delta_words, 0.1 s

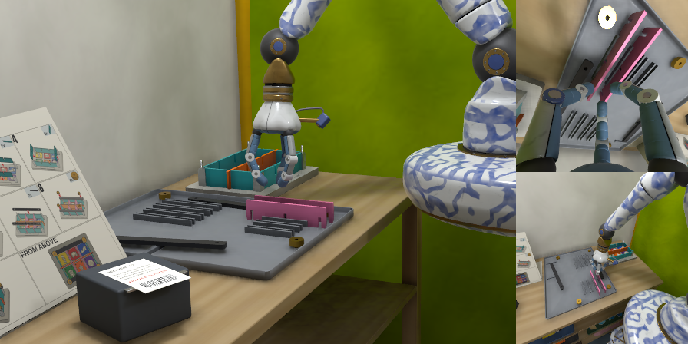R 18 405 1613, -7 98 -16, -44 -18 -88, 28, tips 0 -22 146, 19 11 147, -19 11 147. Base. Camera 1286, -1 24 97, 100 4 0

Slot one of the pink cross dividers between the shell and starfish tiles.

R down 12 tipaway 0 open 8t500496500i503502500m496502500 B500500500
